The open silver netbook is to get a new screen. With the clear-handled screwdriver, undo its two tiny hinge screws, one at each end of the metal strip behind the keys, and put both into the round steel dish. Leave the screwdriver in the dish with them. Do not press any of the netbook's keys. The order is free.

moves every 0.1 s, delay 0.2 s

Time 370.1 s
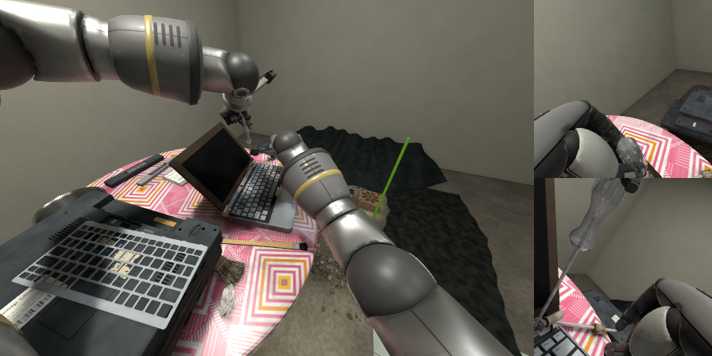C538 R503578388487590541503459591007t513525605i513553606m506537562r492534555l482533550e538559277 L482548382526591532565507424007t518475605i514449605m505462552r491464547l482465543e418498310

L500501501501518501500
L499501501501518501500t497483494i502517493
L499501501501518501500
L500501501501519501500
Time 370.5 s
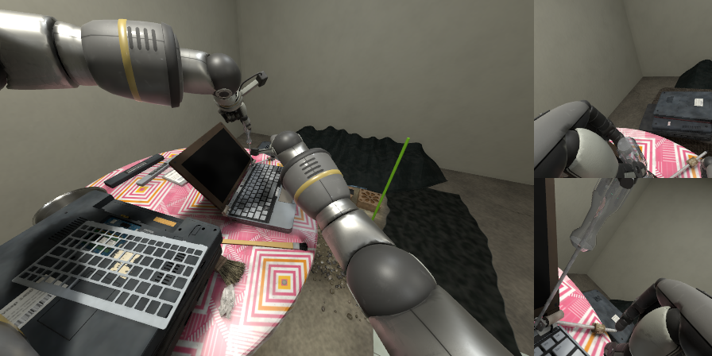C538 R503578388487590541503459591007t513525605i513553606m506537562r492534555l482533550e538559277 L482548382532592525541510409007t517475605i513449605m505462552r491464547l482465543e411500307

L500501502500519501500
L499501502500518501500
L500501501501518501500
L500501501501518501500
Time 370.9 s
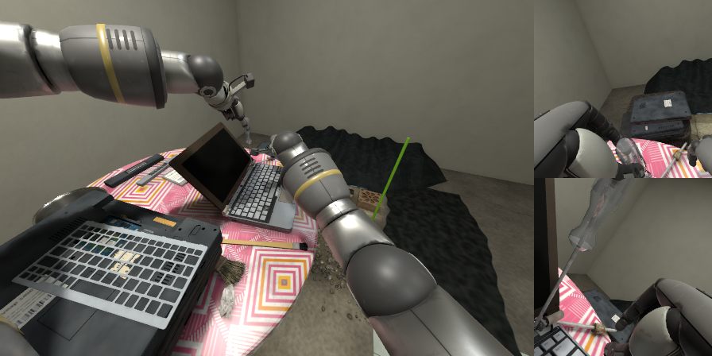C538 R503578388487590541503459591007t513525605i513553606m506537562r492534555l482533550e538559277 L482548382536592515513511402007t515476604i513449605m505462552r491464547l482465543e406503305

L500501501501519502500
L500501501501519502500
L500501502501518501500
L500501502501518501500
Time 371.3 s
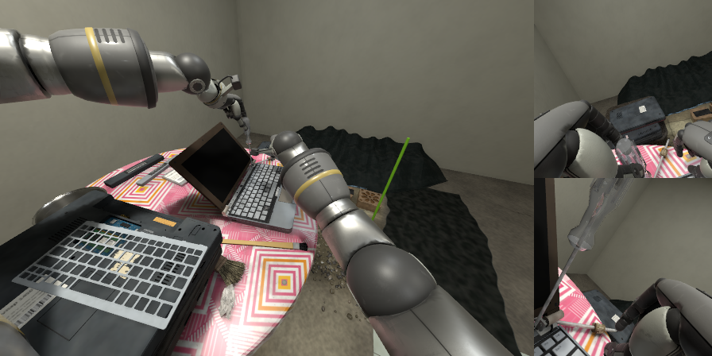C538 R503578388487590541503459591007t513525605i513553606m506537562r492534555l482533550e538559277 L482548382537593506484513402007t515476604i513449605m505462552r491464547l482465543e403505304

L500501501501519502500
L501502501501519502500t498482494
L501501501501519501500
L501501501501519502500
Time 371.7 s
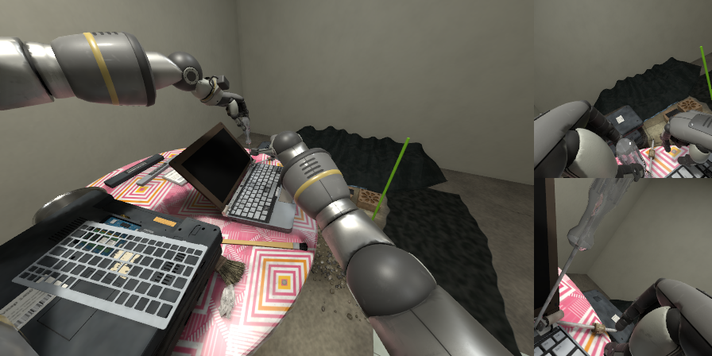C538 R503578388487590541503459591007t513525605i513553606m506537562r492534555l482533550e538559277 L482548382536593497458514411007t515476604i513449605m505462552r491464547l482465543e404508305

L501501501501519502500
L501501500501519502500
L501501500501519501500
L501501501501519501500
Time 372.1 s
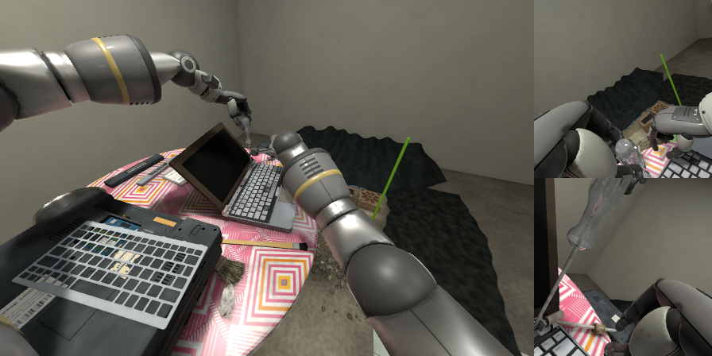C538 R503578388487590541503459591007t513525605i513553606m506537562r492534555l482533550e538559277 L483548382532594489434514427007t513475604i513449605m505462552r491464547l482465543e407512308

L501501501501519502500
L501501500501518502500
L501500500501518502500
L501500501501519502500
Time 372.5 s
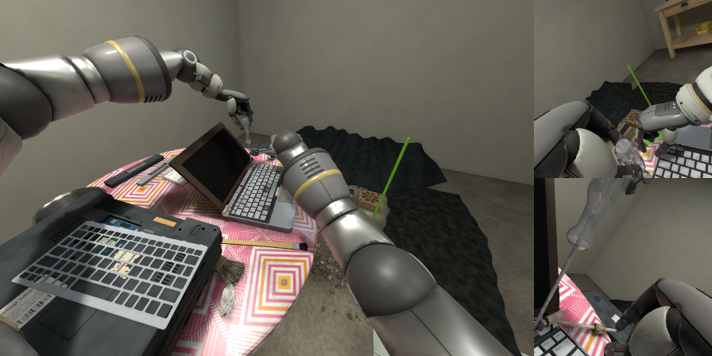C538 R503578388487590541503459591007t513525605i513553606m506537562r492534555l482533550e538559277 L483548382526595482415513448007t513475604i513449605m505462552r491464547l482465543e414514312

L501501501501519501500
L501501500501519501500
L501502500501518502500
L502501501501518502500
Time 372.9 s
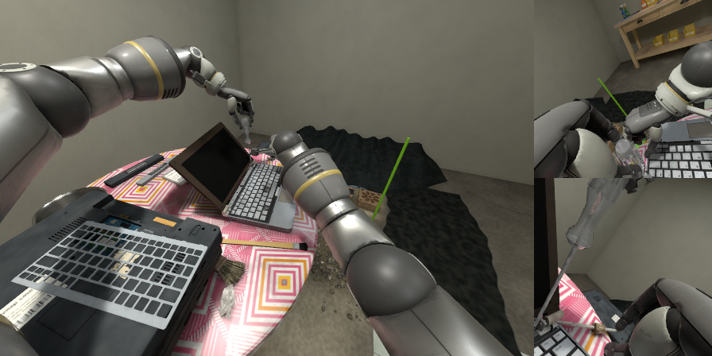C538 R503578388487590541503459591007t513525605i513553606m506537562r492534555l482533550e538559277 L483548382518596477404512475007t513475604i513449605m505462552r491464547l482465543e425516317

L501501501501517501500
L501501500500510501500
hold
hold
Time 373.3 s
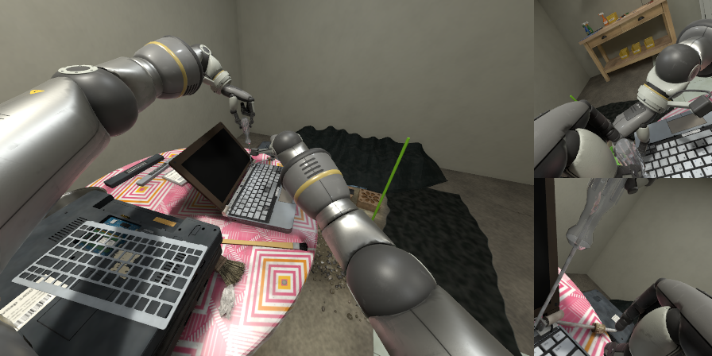C538 R503578388487590541503459591007t513525605i513553606m506537562r492534555l482533550e538559277 L483548382511596475401511498007t513475604i513449605m505462552r491464547l482465543e440516320

hold
hold
L500502500
L500503500500498500500
L500503501500491499500
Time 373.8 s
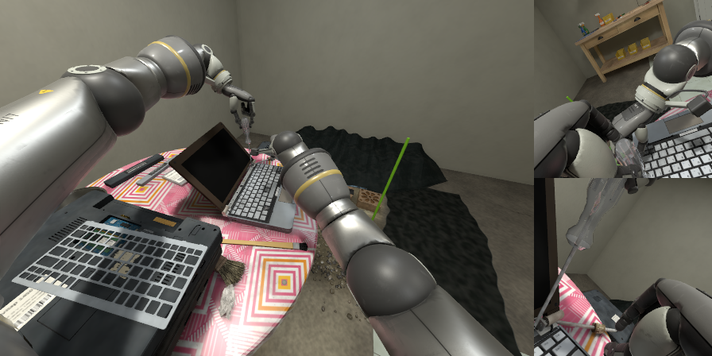C538 R503578388487590541503459591007t513525605i513553606m506537562r492534555l482533550e538559277 L483548382510596475401510498007t513475604i513449605m505462552r491464547l482465543e440516320

L499503501500485499500
L498504500499482499500
L499504500499481498500
L499504501499481498500
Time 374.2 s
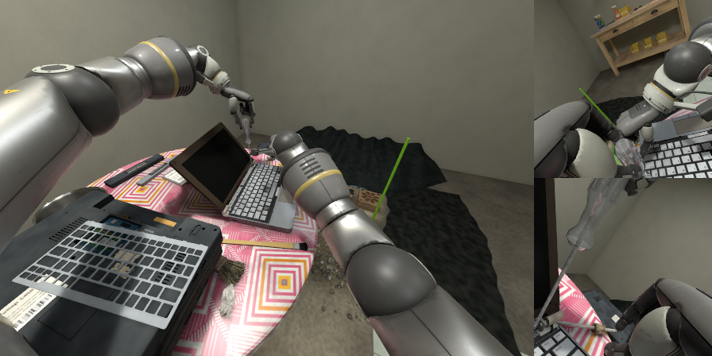C538 R503578388487590541503459591007t513525605i513553606m506537562r492534555l482533550e538559277 L483548382516596477403511479007t513475604i513449605m505462552r491464547l482465543e427516318

L499504501499481498500
L500504500499480499500
L499504500499480499500
L499504500499481498500
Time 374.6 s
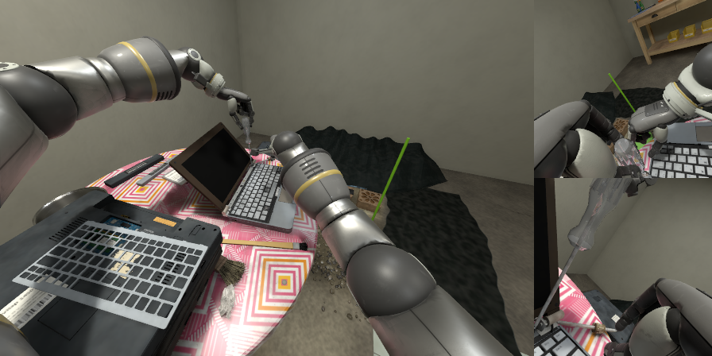C538 R503578388487590541503459591007t513525605i513553606m506537562r492534555l482533550e538559277 L483548383524595481413513452007t511475604i513449605m505462552r491464547l482465543e415515313

L499504500499481498500
L499505499499481498500
L499505499499481498500t505483494
L499505500499481499500
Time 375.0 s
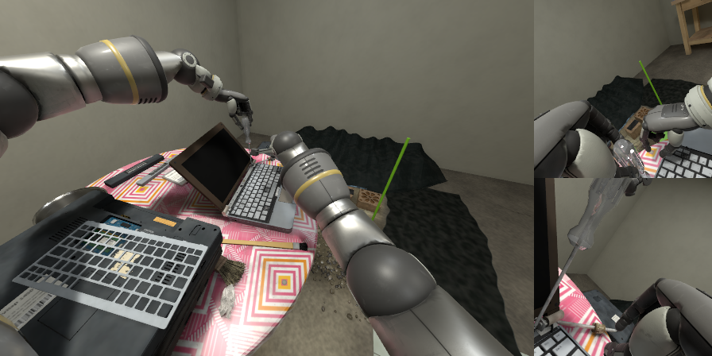C538 R503578388487590541503459591007t513525605i513553606m506537562r492534555l482533550e538559277 L483548382531594488431514429007t509475604i513449605m505462552r491464547l482465543e408512309

L500505500499481499500
L500505499499481498500
L499505499499481498500t507483495
L500505499498481499500
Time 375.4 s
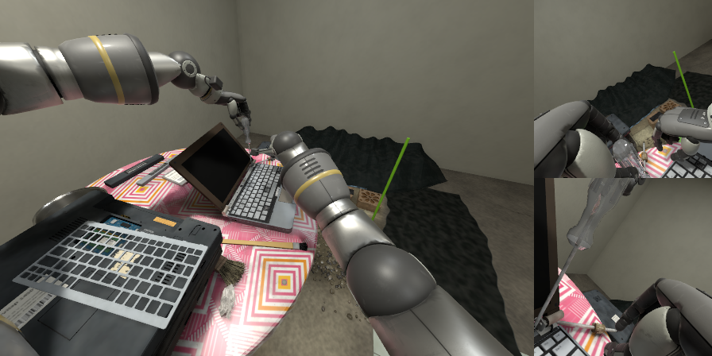C538 R503578388487590541503459591007t513525605i513553606m506537562r492534555l482533550e538559277 L483548382536593497453515413007t509475603i513449605m505462552r491464547l482465543e404508305

L500505499498480499500
L500505500499480498500
L500505500499481498500
L500506499499481499500t508482495i503517494
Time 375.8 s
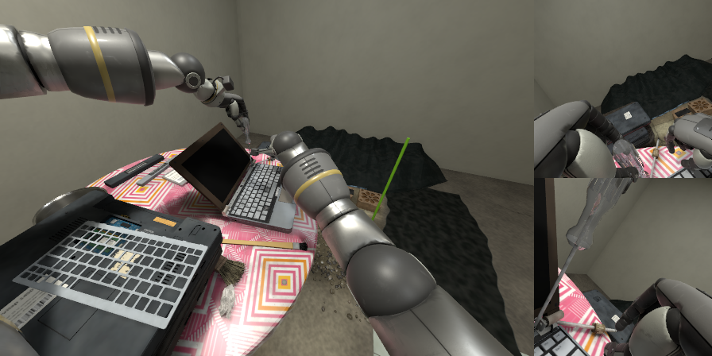C538 R503578388487590541503459591007t513525605i513553606m506537562r492534555l482533550e538559277 L482548382538592506481514403007t509475604i513449605m505462552r491464547l482465543e404502303

L500505499499480499500
L500505500498480499500
L500506500498481499500t509483494
L500505499499481499500
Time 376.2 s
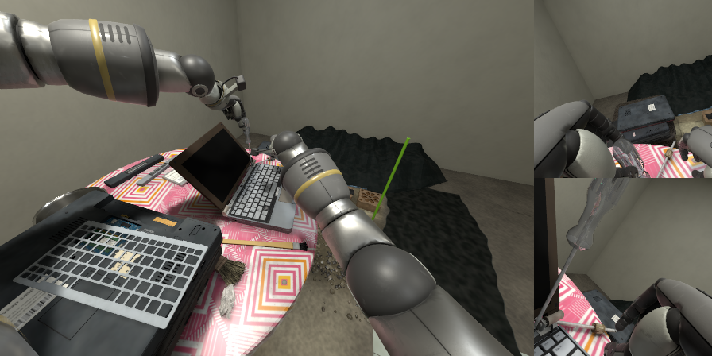C538 R503578388487590541503459591007t513525605i513553606m506537562r492534555l482533550e538559277 L482548382537592515509512401007t509474604i514448606m505462552r491464547l482465543e407498304

L500505499499480498500
L501505500499480498500t510484495i502518493
L501505500499480499500
L501505499498481499500
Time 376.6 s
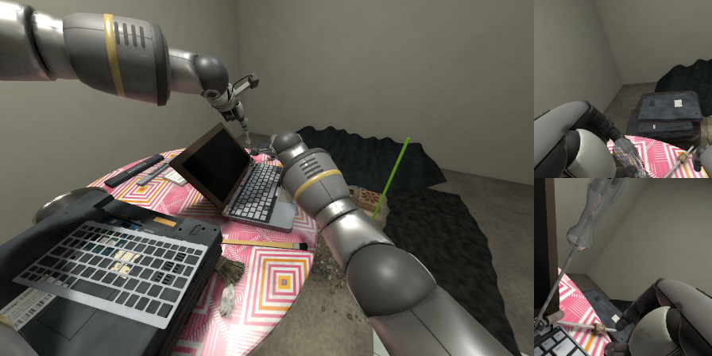C538 R503578388487590541503459591007t513525605i513553606m506537562r492534555l482533550e538559277 L482548382534591524537511408006t510474603i514448606m505462552r491464547l482465543e412495305

L501506499498481499500
L501505500499480499500
L501505500499480499500
L501505499498480498500t510483495
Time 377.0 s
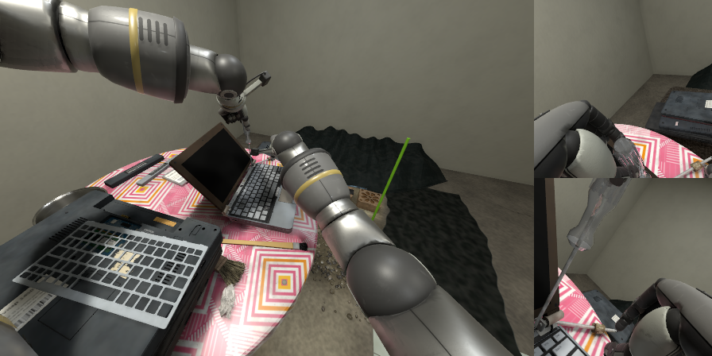C538 R503578388487590541503459591007t513525605i513553606m506537562r492534555l482533550e538559277 L482548382527591532561509422007t511474603i514448606m505462552r491464547l482465543e420493308

L500505499498480498500
L501506500498481499500
L501506500498481499500
L501505500499480499500
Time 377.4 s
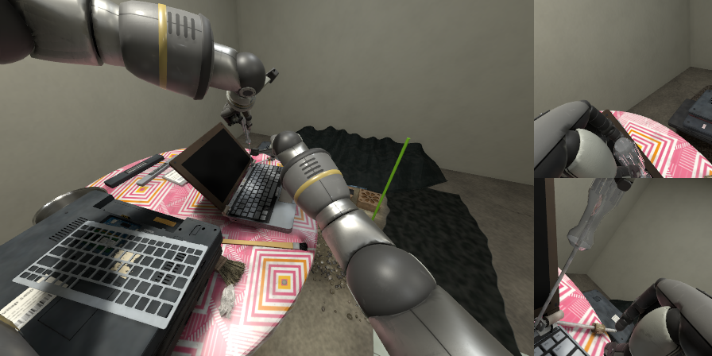C538 R503578388487590541503459591007t513525605i513553606m506537562r492534555l482533550e538559277 L482549382520591537581505442007t512475604i514448606m505462552r491464547l482465543e428491311

L501505500499480499500
L502505500498481498500
L501506500498481498500
L501506500498480499500
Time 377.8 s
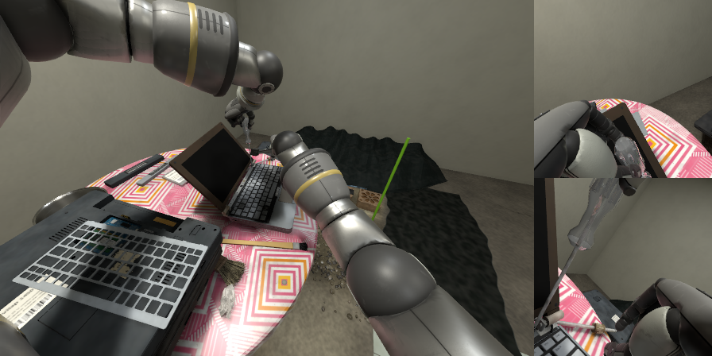C538 R503578388487590541503459591007t513525605i513553606m506537562r492534555l482533550e538559277 L482548382511591540594503467007t513475604i514448606m505462552r491464547l482465543e437491313

L502505500498482499500
L500506501499489499500
hold
L500505500
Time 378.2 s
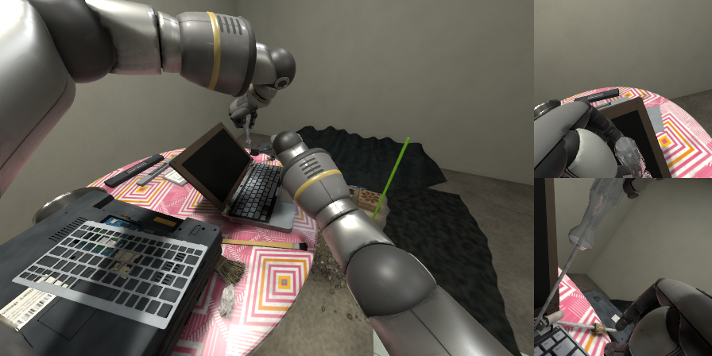C538 R503578388487590541503459591007t513525605i513553606m506537562r492534555l482533550e538559277 L482549382503591540599501490007t514475604i514448606m505462552r491464547l482465543e441498316

hold
hold
L500504501
L500503501499502500500
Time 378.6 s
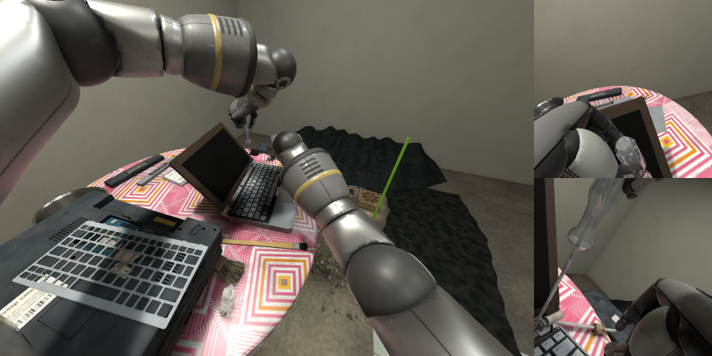C538 R503578388487590541503459591007t513525605i513553606m506537562r492534555l482533550e538559277 L482549381503591541600501490007t515475604i514448605m505462552r491464547l482465543e442498316

L500502501499508501500
L499502501500515501500
L499502500500518501500
L499501500501518501500
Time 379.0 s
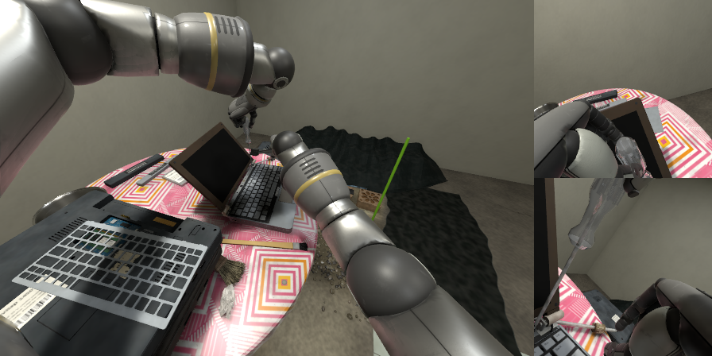C538 R503578388487590541503459591007t513525605i513553606m506537562r492534555l482533550e538559277 L482548382507591540598502478007t515475604i514448605m505462552r491464547l482465543e438497315

L499501501501519501500
L499501501501519501500
L500501500501519501500t499483494
L500501500500518501500
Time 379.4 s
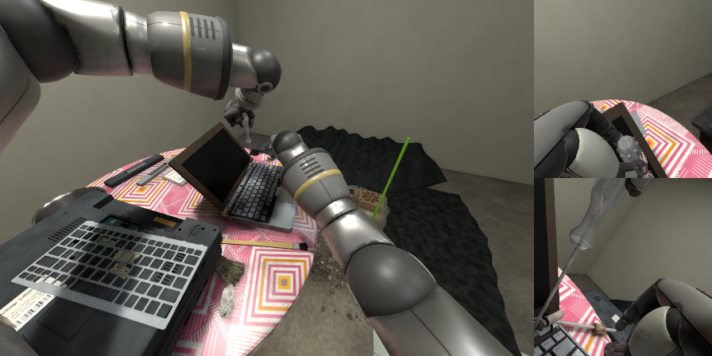C538 R503578388487590541503459591007t513525605i513553606m506537562r492534555l482533550e538559277 L482548382516591538587504451007t520475604i513449605m505462552r491464547l482465543e429496313

L499501501500518501500t497483494
L499501501501519501500
L500501501501519501500
L500502501501518501500
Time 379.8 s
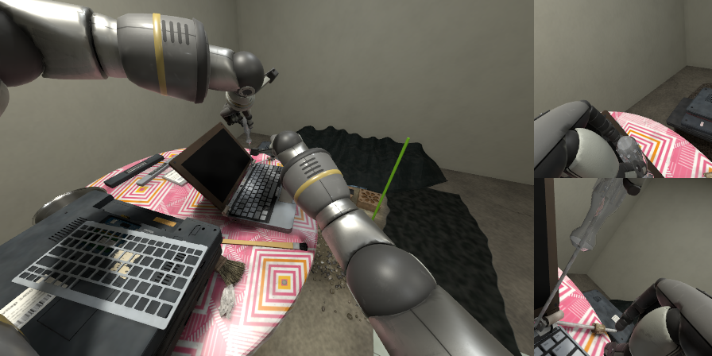C538 R503578388487590541503459591007t513525605i513553606m506537562r492534555l482533550e538559277 L482548382524591533570507429007t519475604i513449605m505462552r491464547l482465543e420497310

L500502501501518501500
L499501501500519501500t498483494
L499501501500519501500
L500502501501518501500t497483494
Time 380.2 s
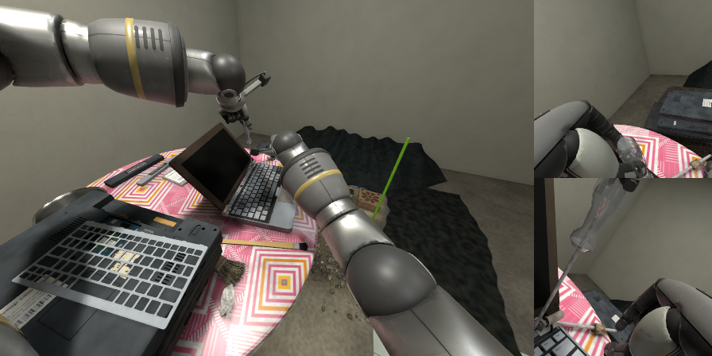C538 R503578388487590541503459591007t513525605i513553606m506537562r492534555l482533550e538559277 L482548382531592526547509412007t518475604i513449605m505462552r491464547l482465543e413500308

L500502501501518501500
L499501502500518501500
L499502502500518501500
L500502501501519501500
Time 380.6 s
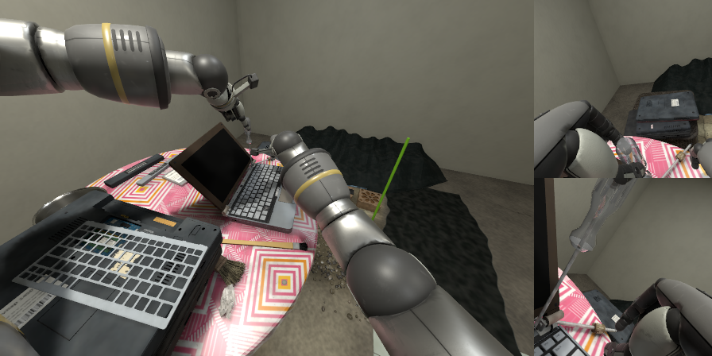C538 R503578388487590541503459591007t513525605i513553606m506537562r492534555l482533550e538559277 L482548382535592518520511403007t516475604i513449605m505462552r491464547l482465543e407502305

L500502501501519501500
L500501502500518501500t498482494
L500502502500518502500
L500502501501518502500
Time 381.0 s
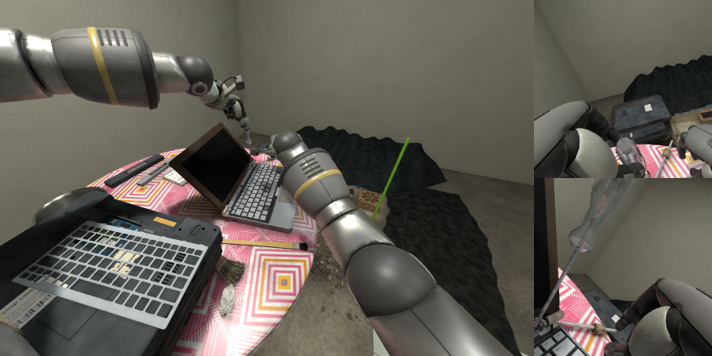C538 R503578388487590541503459591007t513525605i513553606m506537562r492534555l482533550e538559277 L483548382537592509491513401007t516475604i513449605m505462552r491464547l482465543e404504304

L500502501501518501500
L500501501500519501500
L500501501500519501500
L501501501501519501500
